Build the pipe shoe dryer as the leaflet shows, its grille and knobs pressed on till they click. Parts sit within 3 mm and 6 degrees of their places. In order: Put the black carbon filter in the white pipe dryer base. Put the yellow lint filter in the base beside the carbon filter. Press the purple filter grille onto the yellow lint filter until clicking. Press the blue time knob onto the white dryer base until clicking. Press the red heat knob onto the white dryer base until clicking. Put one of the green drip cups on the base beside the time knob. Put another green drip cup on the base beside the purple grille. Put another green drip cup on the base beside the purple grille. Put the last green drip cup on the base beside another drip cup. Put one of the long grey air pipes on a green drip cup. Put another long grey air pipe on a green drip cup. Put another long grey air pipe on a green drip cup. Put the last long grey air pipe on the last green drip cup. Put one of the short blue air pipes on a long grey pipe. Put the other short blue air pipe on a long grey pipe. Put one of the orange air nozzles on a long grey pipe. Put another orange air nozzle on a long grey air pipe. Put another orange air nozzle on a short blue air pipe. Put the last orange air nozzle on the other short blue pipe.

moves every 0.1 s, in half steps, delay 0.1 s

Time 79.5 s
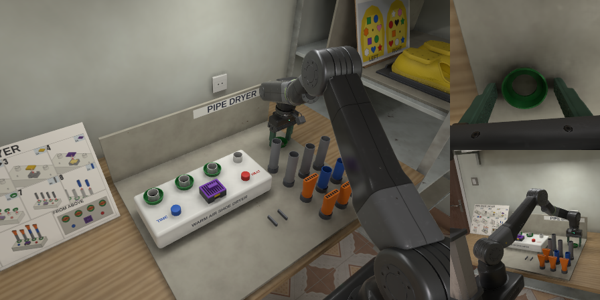C540 R554684481499600499418499443074e559574404

hold
hold
hold
hold
R499476494
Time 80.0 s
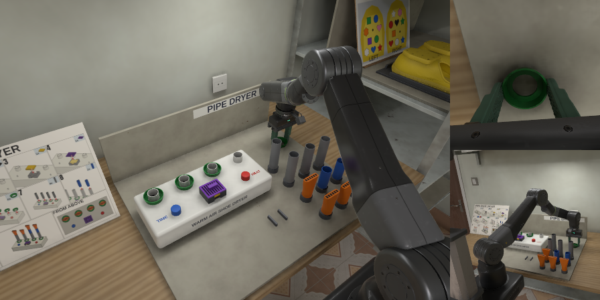C540 R554684481499600499418499443056e559574404

R493452489
R478434477
R463430459
R448434445
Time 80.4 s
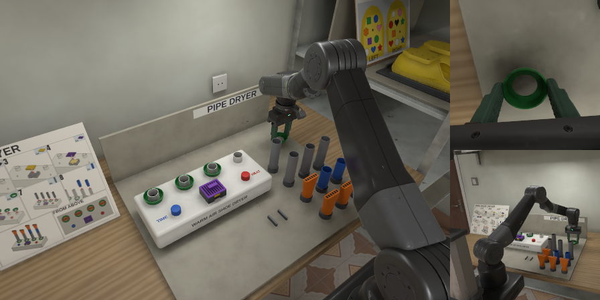C540 R551674478499600500418499443056e557564398

R439444433
R431454428
R429460427
R428464425
